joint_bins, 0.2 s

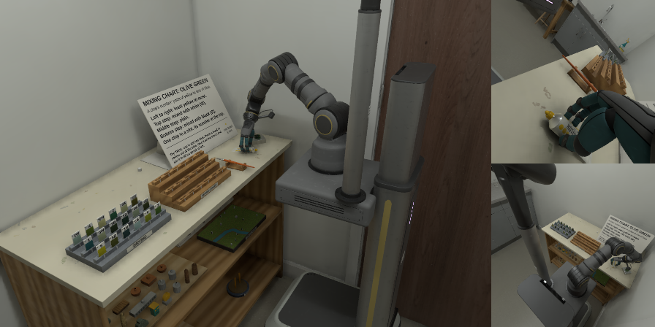R joints 16 54 -19 81 47 77 -145, 462 -126 817, 0 0 -100, -3 100 0, 20, tips 10 22 104, 23 54 105, 4 57 105. Torso joints 536. Base. Camera -331 1160 1535, 47 -75 -46, -86 -52 -3

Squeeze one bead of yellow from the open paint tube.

128 128 128 128 128 128 128 15 128 122 131 128 130 129 128 130 129 128 128 128 128
